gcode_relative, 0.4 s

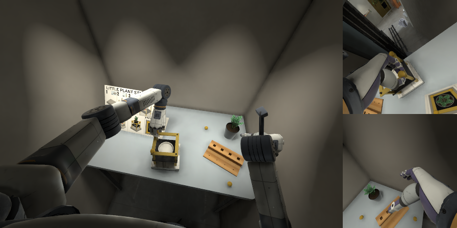R 498 -270 1161, 64 6 -76, 9 -100 0, 96, tips 15 -12 123, 21 106 124, 4 106 125, -13 107 122, -28 104 102. L 545 181 1009, 0 0 -100, 100 0 0, 17, tips 15 -32 124, 23 -64 125, 6 -64 125, -10 -43 56, -22 -41 51. Base. Camera 127 15 1648, 65 13 -75, 19 -98 0

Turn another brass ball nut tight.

T2 G91 G1 X0.3 Y0.4 Z0.1 A0.0 B-0.5 C17.1 S25.6
T2 M100 (thumb) -1.4 17.0 3.4
T2 M100 (index) -0.4 -10.6 2.0
T2 M100 (middle) 0.0 -10.0 2.2
